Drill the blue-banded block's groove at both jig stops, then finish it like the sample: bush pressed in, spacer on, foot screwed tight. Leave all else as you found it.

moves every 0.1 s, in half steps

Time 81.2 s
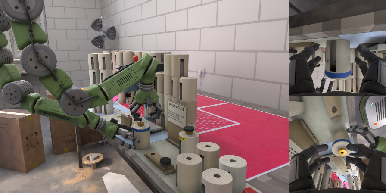C512 R500578492496597526402502480041t518471631i518528630m482528630r482472631e436543444 L483604501586549514484499599098t519557646i518443647m482443647r482557647e358545501

R537502410481490496500
R536502411481490496500
R534502412482490495500
R537506413482488495500
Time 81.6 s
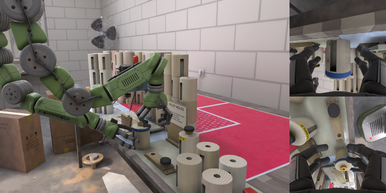C512 R507579474497599514404501473041t518471631i518528630m482528630r482472631e440542441 L483604501586549514484499599098t519557646i518443647m482443647r482557647e358545501

R536512415483488496500
R530528424483492496500
R525544439485494495500
R514562463491496496500
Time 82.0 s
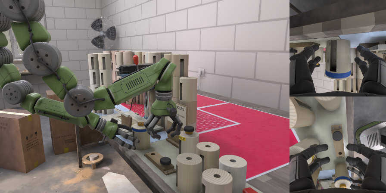C512 R516585455499600502406500465041t518471631i518528630m482528630r482472631e443542438 L483604501586549514484499599098t519557646i518443647m482443647r482557647e358545501

R504572483496498498500
R500566496
R498550501
R497526502
